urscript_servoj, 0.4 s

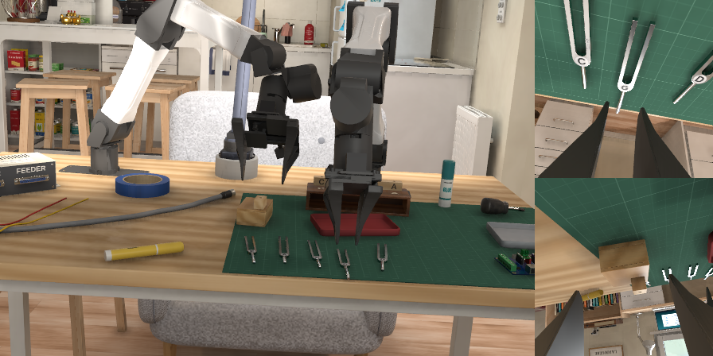R joints 73 30 84 52 133 68, 269 98 66, 70 -2 -71, 1 100 -1, 75. L joints 5 34 78 45 94 10, 534 264 45, 40 4 -91, -10 99 0, 26. Camera 1519 255 371, -96 -11 -24, -13 99 4
servoj([1.2774, 0.5202, 1.4590, 0.9062, 2.3153, 1.1826]) # right
rq_move(0) # right
servoj([0.0847, 0.5955, 1.3573, 0.7777, 1.6426, 0.1719]) # left
rq_move(166) # left

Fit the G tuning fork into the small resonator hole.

servoj([1.2028, 0.5579, 1.4867, 0.8013, 2.2903, 1.1366]) # right
servoj([0.0804, 0.7059, 1.2518, 0.7780, 1.6410, 0.1674]) # left
